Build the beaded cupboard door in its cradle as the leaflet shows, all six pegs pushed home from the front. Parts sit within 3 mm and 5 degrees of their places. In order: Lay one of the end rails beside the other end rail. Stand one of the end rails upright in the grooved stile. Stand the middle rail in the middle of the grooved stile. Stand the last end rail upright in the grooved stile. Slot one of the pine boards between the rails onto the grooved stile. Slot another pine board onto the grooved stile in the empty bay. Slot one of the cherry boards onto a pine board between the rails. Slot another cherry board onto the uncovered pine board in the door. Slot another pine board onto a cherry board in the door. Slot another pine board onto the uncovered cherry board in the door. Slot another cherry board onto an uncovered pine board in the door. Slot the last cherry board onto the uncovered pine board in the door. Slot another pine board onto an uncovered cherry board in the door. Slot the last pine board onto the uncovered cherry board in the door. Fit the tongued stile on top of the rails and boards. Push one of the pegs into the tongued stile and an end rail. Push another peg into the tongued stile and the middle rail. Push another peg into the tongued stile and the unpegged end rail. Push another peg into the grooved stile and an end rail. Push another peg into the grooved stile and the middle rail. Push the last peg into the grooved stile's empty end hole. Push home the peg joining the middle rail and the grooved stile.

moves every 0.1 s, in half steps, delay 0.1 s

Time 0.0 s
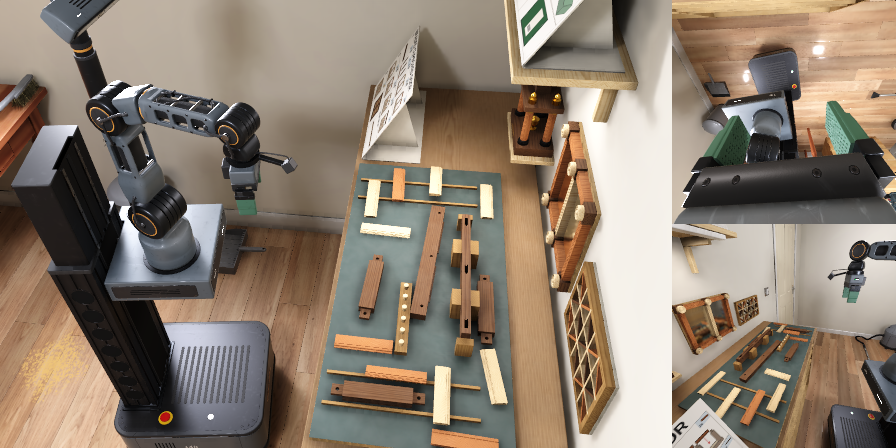C545 R443736506501600499502499400094e367699542

hold
B501500497
B502500489
B504500478
B506500467
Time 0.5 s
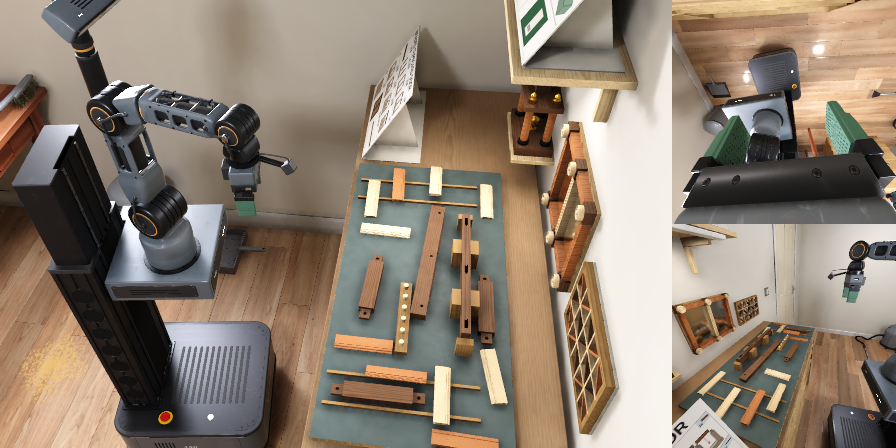C545 R443736503501600499499499400094e368699542

B509500457
R499500498 B511500448
B512499440
B513499434
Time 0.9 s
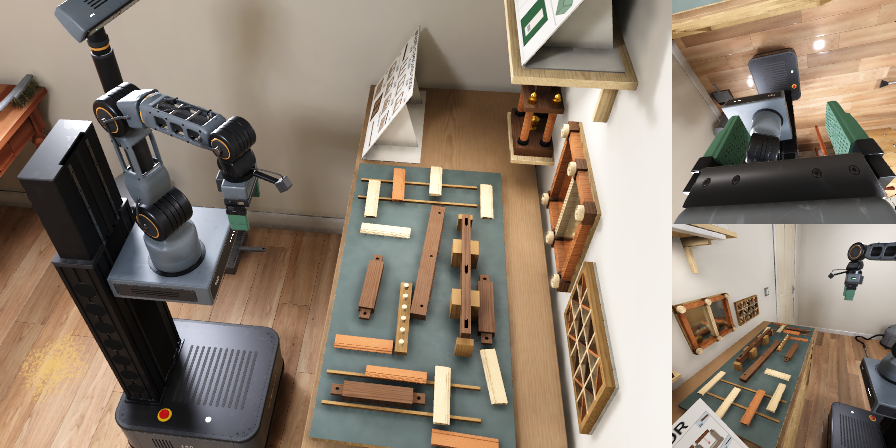C545 R441736492500600499486499401094e371699540

B514499430
B515499426
B515499422
B515499422
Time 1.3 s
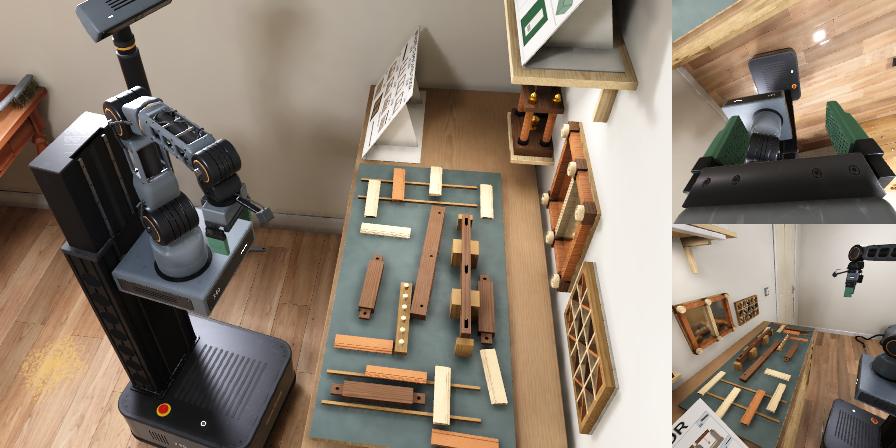C545 R435736475500600499465499406094e378699537

B516499423
B516499425
B514499428
B513499433
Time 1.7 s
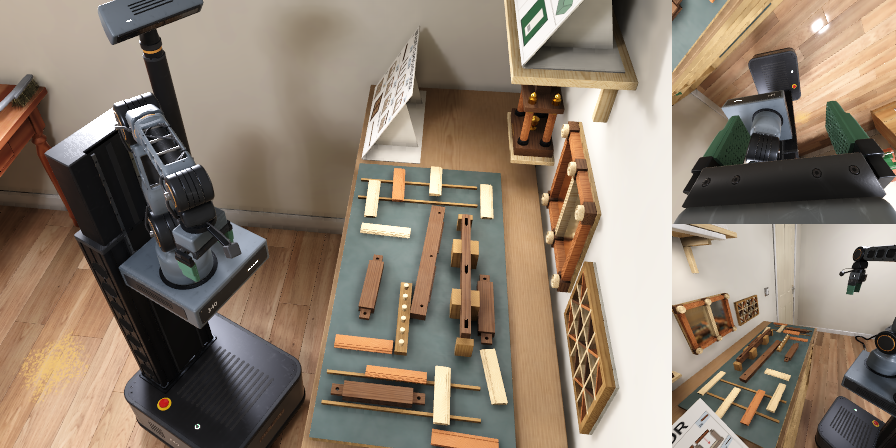C545 R424736456500600499441499419094e385699530

B512499441
B511499449
B509499458
B506499467
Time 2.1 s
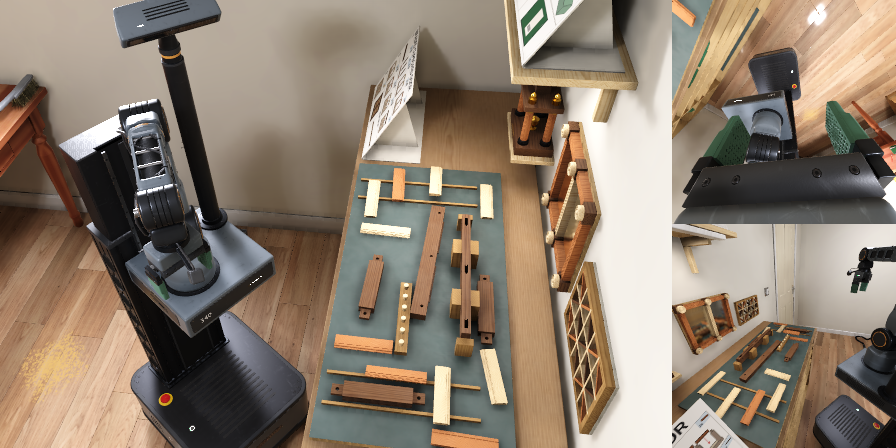C545 R414736446500600499429500430094e388699526

B504499477
B503499487
R503500499
hold
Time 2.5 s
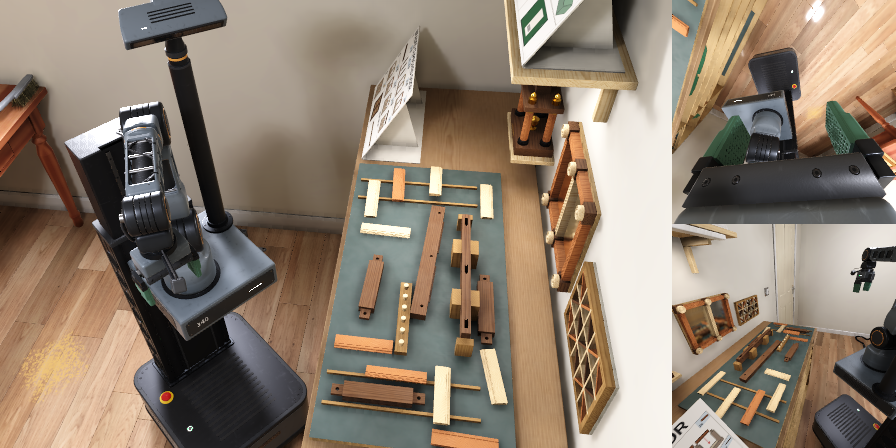C545 R411736443500600499426500433094e388699524

hold
hold
R500500500
hold
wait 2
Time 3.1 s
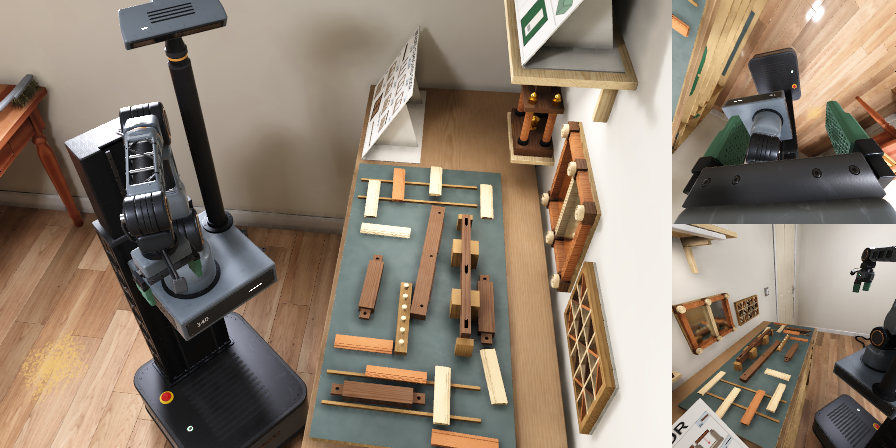C545 R411736443500600499426499433094e388699524

B501500502
B505500510
B510500523
B515501538
R503500499 B520501550
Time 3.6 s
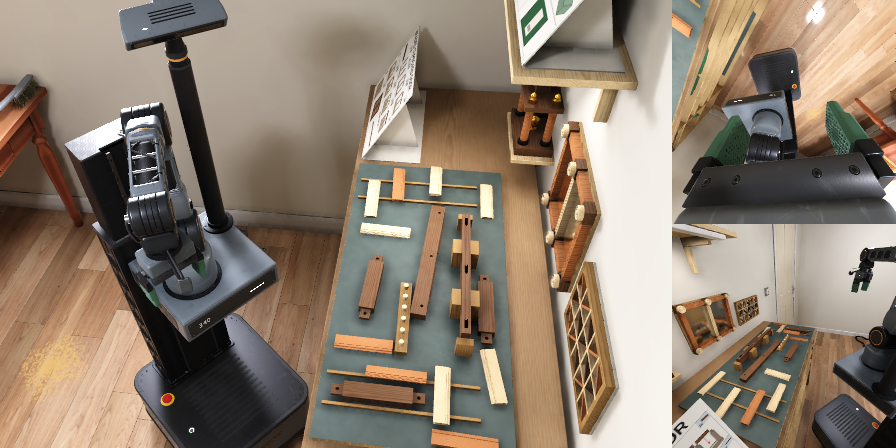C545 R415736443500600499428499431094e390699523

B525501559
R503500499 B529502567
B531502575
B533503578
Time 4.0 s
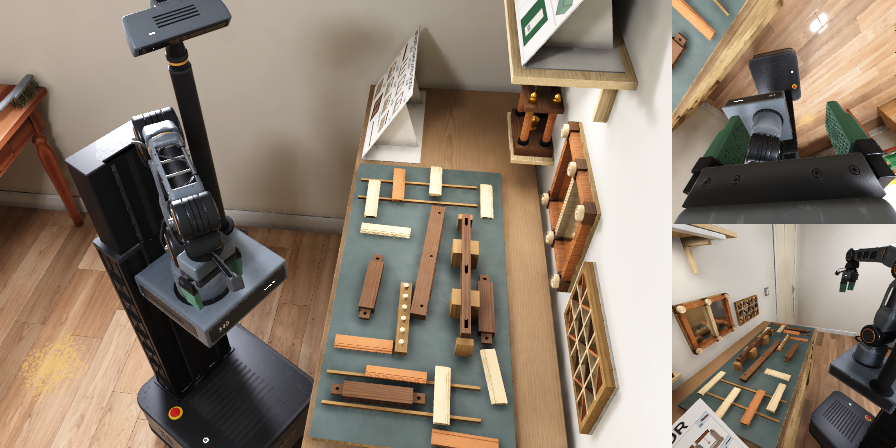C545 R440736442500600499442500419094e401699516

B534503580
B534503579
B533503576
B531503571
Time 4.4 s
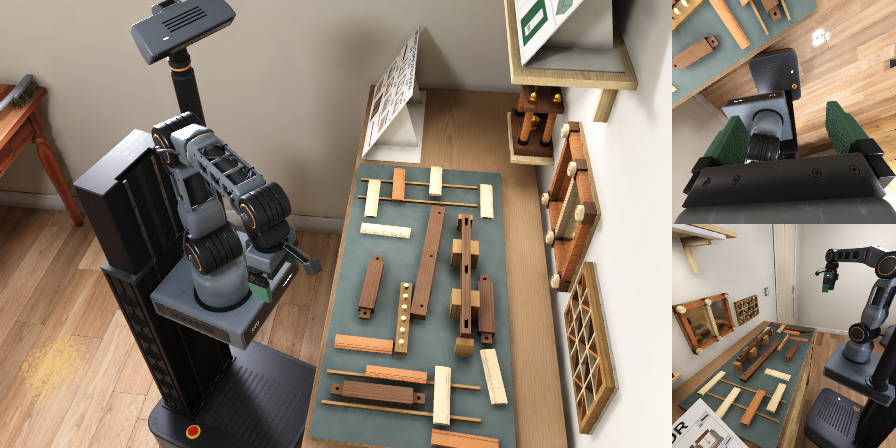C545 R469736449500600499463499407094e415699511

B528503563
B525502553
B521502543
B515502532
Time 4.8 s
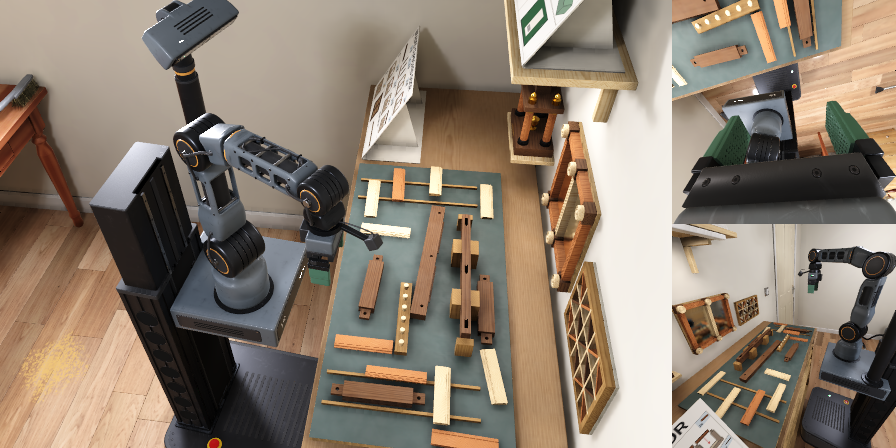C545 R492736459500600499480499402094e426699510

R497500499 B509501520
B504501508
hold
hold
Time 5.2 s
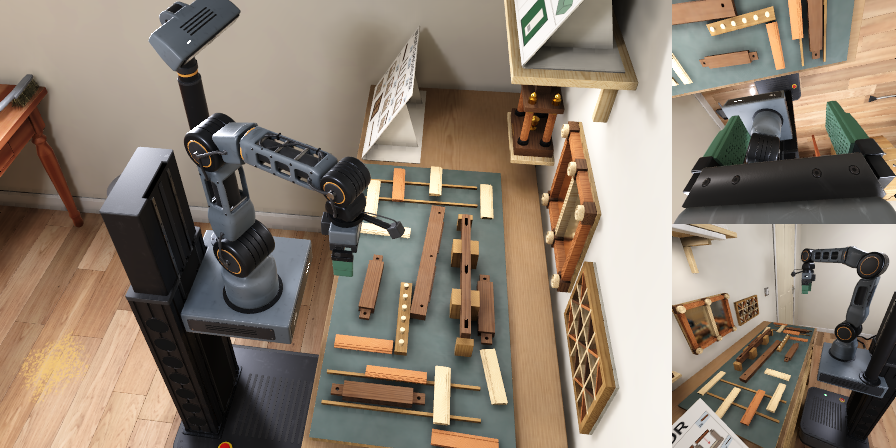C545 R498736462500600499486499401094e428699510

R511492506498500496500 B500500500
R529484511497502495500
R555490523498508496500
R578504535500516500500
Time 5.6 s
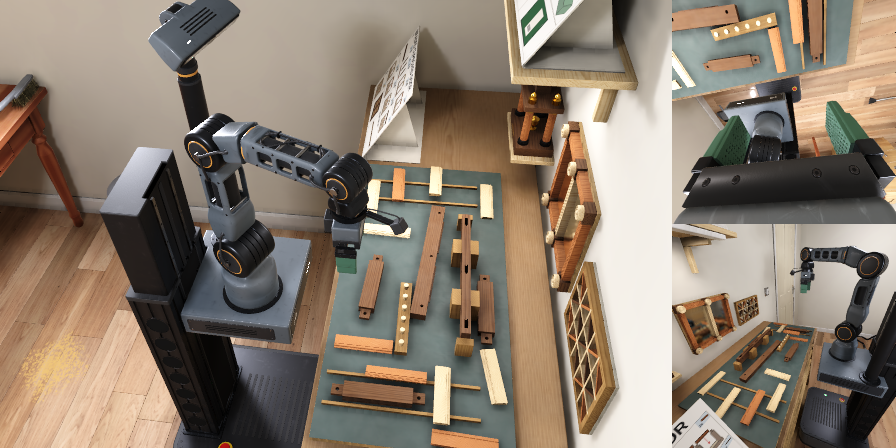C545 R502734464503600498484499401094e431699508

R593526543502526504500
R597546548505534506460
R597558548504540509460
R594562547503542512460
